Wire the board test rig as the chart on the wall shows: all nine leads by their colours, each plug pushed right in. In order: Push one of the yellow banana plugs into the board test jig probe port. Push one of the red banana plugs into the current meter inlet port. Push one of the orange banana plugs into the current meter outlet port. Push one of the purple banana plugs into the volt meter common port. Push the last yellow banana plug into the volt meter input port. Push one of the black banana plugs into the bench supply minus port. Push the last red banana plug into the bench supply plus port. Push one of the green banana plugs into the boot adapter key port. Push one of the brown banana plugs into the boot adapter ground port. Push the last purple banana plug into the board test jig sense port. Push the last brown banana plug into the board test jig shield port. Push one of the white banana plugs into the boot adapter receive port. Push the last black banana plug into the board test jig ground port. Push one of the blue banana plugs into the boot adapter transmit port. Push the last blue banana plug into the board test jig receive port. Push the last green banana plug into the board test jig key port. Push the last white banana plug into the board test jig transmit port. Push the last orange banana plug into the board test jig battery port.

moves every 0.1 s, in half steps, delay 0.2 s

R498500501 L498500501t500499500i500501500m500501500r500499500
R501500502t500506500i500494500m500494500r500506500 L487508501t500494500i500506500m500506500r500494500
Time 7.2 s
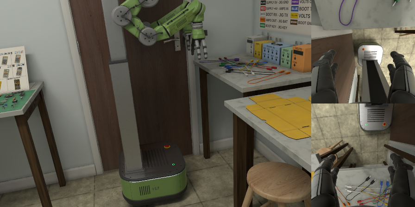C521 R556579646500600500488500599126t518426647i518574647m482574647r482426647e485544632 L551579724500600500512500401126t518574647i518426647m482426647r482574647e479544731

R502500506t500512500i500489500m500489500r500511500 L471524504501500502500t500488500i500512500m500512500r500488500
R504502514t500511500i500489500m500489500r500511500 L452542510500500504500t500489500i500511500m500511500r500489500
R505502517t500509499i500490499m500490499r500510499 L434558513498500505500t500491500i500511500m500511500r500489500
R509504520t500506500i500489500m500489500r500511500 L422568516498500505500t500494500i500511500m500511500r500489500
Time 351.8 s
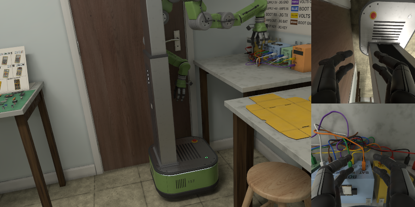C521 R663586706500600500479500598055t518464646i518535647m482536646r482464646e597538670 L527676739476597495518500402050t518533646i518467646m482467646r482533646e485564740

R411476456
R416480458497502503500m500499500
R434486468
R451490478
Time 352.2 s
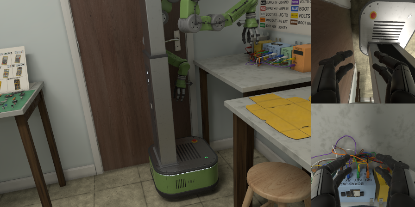C521 R647578699501600501480499598060t518462646i518538647m482539647r482462646e582539662 L526676739476597496518500402050t518533646i518467646m482467646r482533646e485564740

R473496488
hold
hold
R500500500
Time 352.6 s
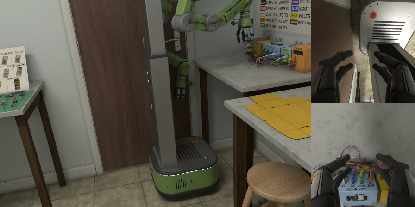C521 R636576694500600500481500598060t518462646i518538647m482538647r482462646e573538658 L526676739476597496518500402050t518533646i518467646m482467646r482533646e485564740

hold
hold
hold
hold
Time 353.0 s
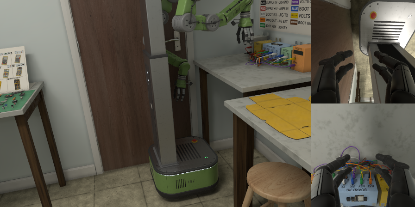C521 R637576694500600500481500598060t518462646i518538647m482538647r482462646e573537658 L526676739476597496518500402050t518533646i518467646m482467646r482533646e485564740

hold
hold
hold
hold
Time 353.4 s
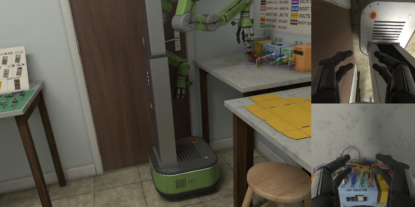C521 R636576694500600500481500598060t518462646i518538647m482538647r482462646e573537658 L526676739476597496518500402050t518533646i518467646m482467646r482533646e485564740

hold
hold
hold
hold
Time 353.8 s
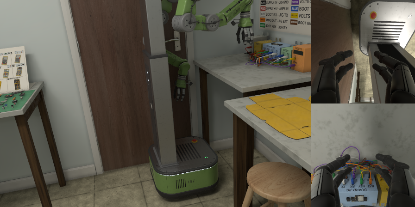C521 R636576694499600500481500598060t518462646i518538647m482538647r482462646e573537658 L526676739476597496518500402050t518533646i518467646m482467646r482533646e485564740

done
